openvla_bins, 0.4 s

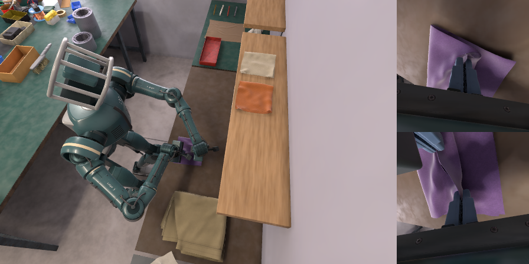R -87 119 1232, 27 16 95, -15 98 -12, 2. L 1 110 1232, -4 14 99, -15 98 -14, 2. Base. Camera 1929, 0 -53 -85

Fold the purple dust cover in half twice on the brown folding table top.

126 139 126 127 127 128 10 127 138 130 121 127 130 0 128 128 128
